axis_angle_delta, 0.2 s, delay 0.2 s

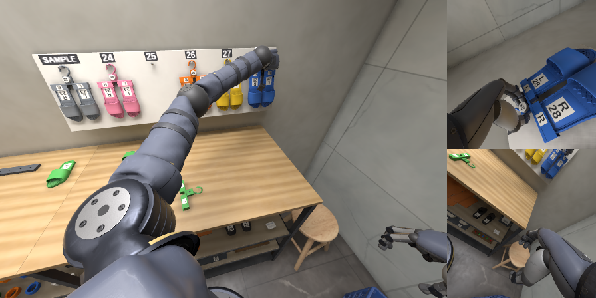R 463 -138 133, 0 0 -100, 50 87 0, 62, tips 15 8 124, 23 85 125, 6 85 125, -10 40 66, -21 39 60. L 802 544 378, 46 84 -27, -88 48 0, 22, tips 15 -27 124, 24 -64 125, 5 -64 124, -10 -43 56, -22 -42 51. Base. Head 48 40. Camera 108 64 537, 51 57 -64, 74 -67 0

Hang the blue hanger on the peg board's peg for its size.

right position: 0.0 0.0 0.0; gripper: 6.2; thumb: 0.0 0.0 0.0; index: 0.0 0.0 0.0; middle: 0.0 0.0 0.0; ring: 0.0 0.0 0.0; little: 0.0 0.0 0.0
left position: 0.8 1.4 -1.1; rotation: -0.06 -0.59 -0.81 0.1; gripper: 0.7; thumb: 0.4 -3.2 -1.3; index: -0.2 1.7 -0.6; middle: 0.0 1.5 -0.7; ring: 0.0 0.0 0.0; little: 0.0 0.0 0.0
head: -0.1 0.0
